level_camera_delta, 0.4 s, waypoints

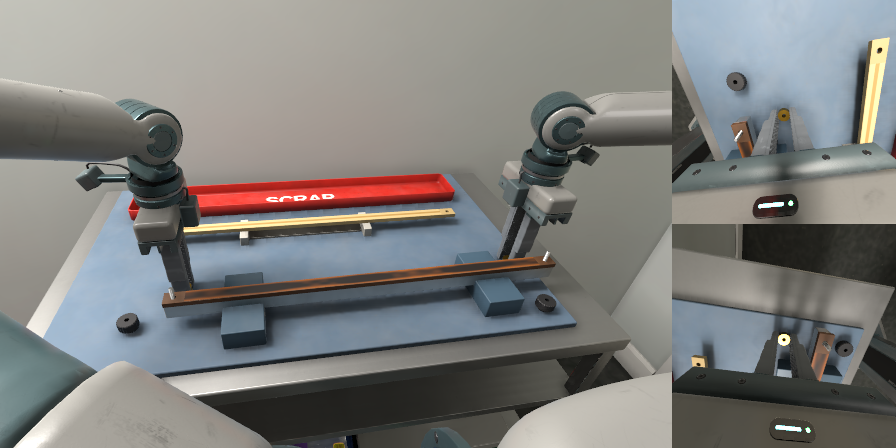R 335 451 547, 0 100 0, 18 0 -98, 21. L -230 451 455, 0 100 0, -18 0 98, 21. Base. Camera 479, 2 58 82, 100 -3 0

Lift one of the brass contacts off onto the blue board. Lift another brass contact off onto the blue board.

R500501500500500500515 L500501500500500500519 B500500500
